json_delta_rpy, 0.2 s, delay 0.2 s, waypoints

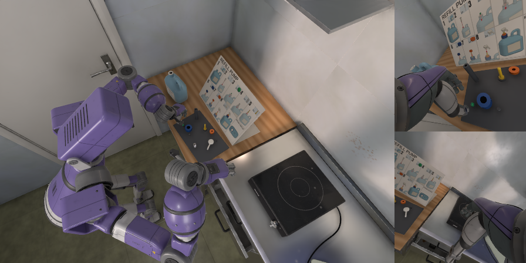R 490 -248 1157, 0 0 -100, 100 0 0, 96, tips 15 -12 123, 21 106 124, 4 106 125, -13 107 122. L 500 175 897, 0 0 -100, -72 -69 0, 39, tips 15 -20 124, 24 -73 126, 6 -74 125, -10 -40 66. Base. Camera 385 -422 1870, 15 44 -88, 92 -40 -5

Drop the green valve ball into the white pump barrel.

{"right": {"position": {"x": 0.0, "y": 0.0, "z": -0.1}}, "left": {"position": {"x": -0.9, "y": 0.6, "z": -8.9}, "rotation": {"roll": -0.2, "pitch": 0.0, "yaw": -0.9}, "grip": 0.30, "thumb": {"thumb_x": 0.0, "thumb_y": -5.0, "thumb_z": 0.0}, "index": {"index_x": 0.0, "index_y": 6.0, "index_z": 0.0}, "middle": {"middle_x": 1.0, "middle_y": 5.0, "middle_z": 0.0}, "ring": {"ring_x": 0.0, "ring_y": 0.1, "ring_z": -0.4}}, "base": {"forward": 0.0, "left": 0.1, "turn_left": 0.0}}
